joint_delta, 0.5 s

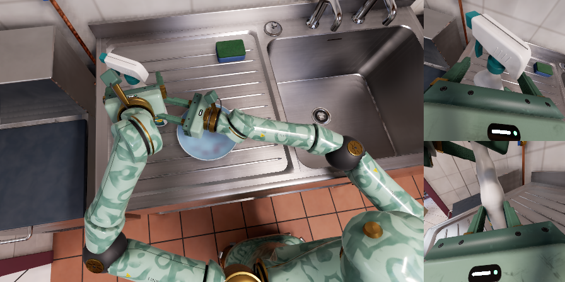R joints 115 -23 -86 50 -141 14 45, 632 364 988, 43 90 -7, 90 -43 -1, 40. L joints 116 68 -51 106 -148 97 6, 659 415 1085, 88 10 -46, 10 -99 -1, 100. Torso joints 97. Camera 317 295 1575, 32 -7 -94, -15 -99 2

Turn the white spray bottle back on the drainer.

R500500500500500500500499 L505496494502486513505460
